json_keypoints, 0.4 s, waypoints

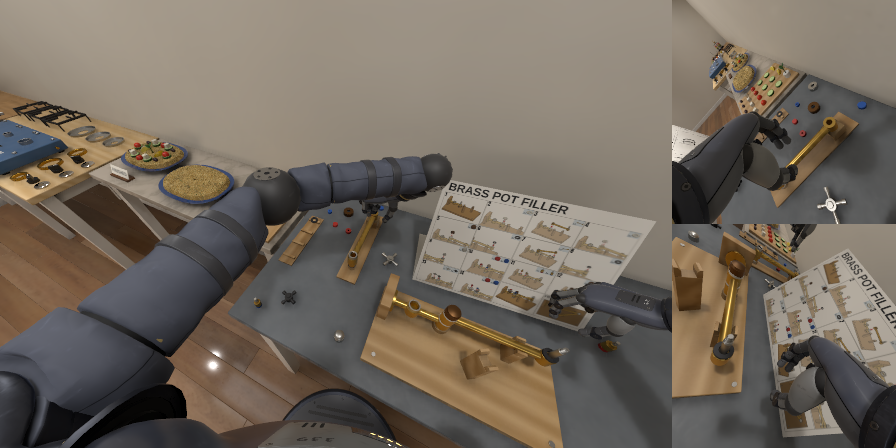R 381 -460 110, 0 0 -100, 71 71 0, 36, tips 14 21 124, 24 73 126, 6 73 125, -10 40 66, -21 39 59. L 596 -33 155, 0 0 -100, -51 -86 0, 32, tips 15 -23 124, 24 -70 125, 6 -71 125, -10 -40 66, -21 -39 59. Base. Camera 129 12 608, 67 11 -73, 16 -99 0
{"right": {"points": [380.4, -460.3, 229.8, 360.7, -480.1, 109.8, 400.5, -440.2, 109.9], "thumb": [14.4, 21.3, 124.1], "index": [23.6, 72.6, 125.5], "middle": [6.0, 72.9, 125.4], "ring": [-9.9, 40.1, 65.8], "little": [-21.2, 39.4, 59.1]}, "left": {"points": [595.5, -33.0, 275.3, 582.3, -55.3, 155.2, 608.8, -10.4, 155.3], "thumb": [15.2, -23.3, 124.1], "index": [23.7, -70.2, 124.9], "middle": [6.1, -70.7, 125.1], "ring": [-10.1, -40.4, 65.8], "little": [-21.0, -39.5, 59.4]}, "base": [0.0, 0.0, 0.000]}

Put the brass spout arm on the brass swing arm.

{"right": {"points": [380.1, -460.1, 229.8, 360.4, -480.0, 109.7, 400.2, -440.1, 109.8], "thumb": [14.2, 21.3, 124.0], "index": [24.4, 72.4, 125.7], "middle": [6.0, 72.8, 125.4], "ring": [-10.0, 39.8, 66.2], "little": [-20.9, 39.5, 59.2]}, "left": {"points": [588.9, 0.8, 224.8, 582.0, -24.3, 104.8, 596.3, 25.9, 104.9], "thumb": [15.2, -23.2, 124.1], "index": [23.7, -70.3, 124.9], "middle": [6.1, -70.9, 125.1], "ring": [-10.1, -40.5, 66.0], "little": [-20.9, -39.5, 59.6]}, "base": [-0.1, 0.0, 0.000]}
